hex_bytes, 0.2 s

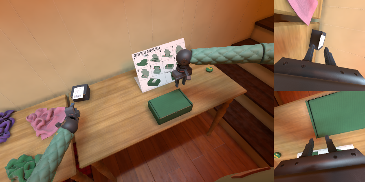R 203 723 673, 0 100 0, -92 0 -38, 39. L -505 771 580, -29 34 89, -5 -94 34, 33. Base. Camera 1659, -8 75 66, 99 11 0

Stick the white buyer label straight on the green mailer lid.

7F67F780B800800800A537D082295F800800800B33800801803
